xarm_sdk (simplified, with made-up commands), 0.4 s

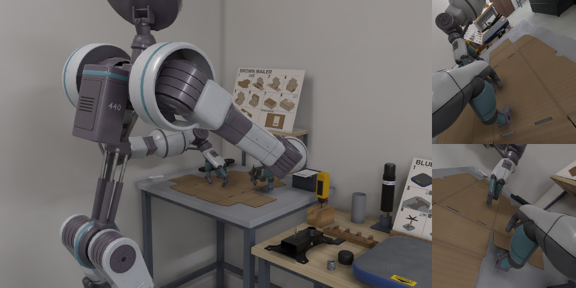R 807 152 18, 2 17 -98, 11 98 17, 31, tips 24 22 137, 24 94 139, 8 54 93. L 713 341 13, 10 -1 -100, -9 100 -2, 38, tips 22 -18 143, 22 -98 145, 8 -55 93. Base. Camera -732 -1121 637, 69 70 -21, 71 -70 0
right.set_servo_cartesian([807.1, 151.5, 17.6, 169.9, 0.3, 173.5])
right.set_gripper_position(224)
right.move_thumb(23.9, 22.2, 136.5)
right.move_index(24.0, 93.9, 138.6)
right.move_middle(8.3, 54.0, 93.2)
left.set_servo_cartesian([713.5, 340.9, 13.4, -179.1, 5.5, -174.6])
left.set_gripper_position(272)
left.move_thumb(22.2, -18.1, 142.6)
left.move_index(22.3, -98.3, 144.6)
left.move_middle(8.0, -54.8, 92.7)
base.move(0.0, 0.0, 0.0)

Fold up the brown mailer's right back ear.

right.set_servo_cartesian([808.2, 178.1, 39.1, 169.7, 0.3, 173.5])
right.set_gripper_position(222)
right.move_thumb(24.1, 22.5, 136.1)
left.set_servo_cartesian([713.5, 340.2, -5.4, -179.9, 5.0, -174.6])
left.set_gripper_position(324)
left.move_thumb(23.4, -15.4, 143.8)
left.move_index(20.3, -107.1, 146.6)
left.move_middle(8.1, -54.9, 92.7)
base.move(0.1, 0.0, 0.0)
